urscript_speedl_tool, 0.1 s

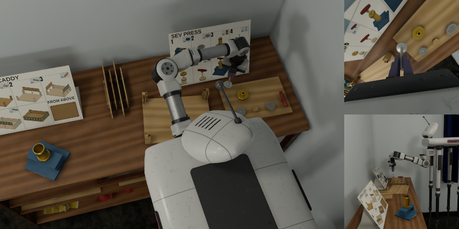R 342 1513 949, 0 100 0, 95 0 -32, 9. Base. Camera 1714, 4 90 44, 100 -4 0

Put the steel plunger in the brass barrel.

speedl(in_tool([-0.143, -0.231, -0.045, 0.02, 0.02, -0.27]), a=5)
rq_move(255)
set_base([0.000, 0.000, 0.00])
